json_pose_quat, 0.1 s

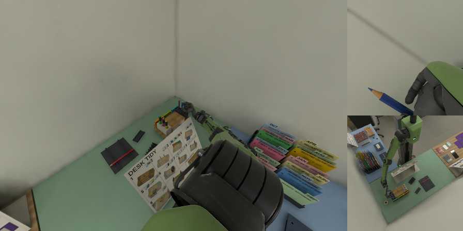R 501 -600 153, 88 48 0, 48 -88 -3, 8, tips 17 30 106, 18 64 108, 6 43 74, -10 40 66. Base. Head -49 46. Camera 103 -61 740, 46 -52 -72, -75 -66 0
{"arm": {"position": [0.501, -0.600, 0.153], "rotation": [0.184, -0.687, -0.163, -0.684], "gripper": 0.008, "thumb": [0.017, 0.030, 0.106], "index": [0.018, 0.064, 0.108], "middle": [0.006, 0.043, 0.074], "ring": [-0.010, 0.040, 0.066]}, "base": [0.000, 0.000, 0.000], "head": [-0.851, 0.800]}

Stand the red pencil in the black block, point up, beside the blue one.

{"arm": {"position": [0.501, -0.601, 0.171], "rotation": [0.183, -0.687, -0.163, -0.684], "thumb": [0.017, 0.030, 0.107], "index": [0.018, 0.063, 0.108]}}
